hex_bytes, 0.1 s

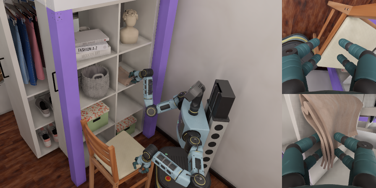R 28 1172 1744, -53 64 55, -44 -77 47, 19, tips 19 -19 130, 19 17 130, -19 18 130, -19 -17 130. L 114 1332 960, -18 96 19, -91 -24 34, 35, tips 18 26 131, 19 -25 131, -19 -25 131, -19 25 131. Camera 1955, 5 61 79, 100 -9 0

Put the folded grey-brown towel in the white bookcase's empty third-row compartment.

8107B97A6800800800D25800800800800800800800800800800800800800800800800800800AF3800800800800800800800800800800800800
